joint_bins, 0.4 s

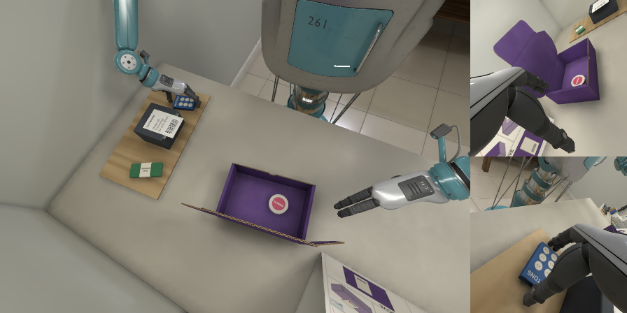R joints 8 86 -36 95 125 -64 -115, 281 -431 23, 0 2 -100, -18 98 2, 96, tips 16 -9 124, 21 102 125, 4 102 126. L joints 65 60 -68 115 73 -43 0, 483 168 155, 11 -14 -98, -60 78 -18, 96, tips 15 12 123, 21 -106 124, 4 -106 126. Torso joints 300. Base. Camera 641 -24 657, -31 -22 -93, -35 93 -10

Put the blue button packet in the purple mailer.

128 128 128 128 128 128 128 223 128 134 129 128 126 128 128 125 128 128 128 128 128 128 128 128 255 128 128 128 128 128 128 128 128 128 128 128 128 128
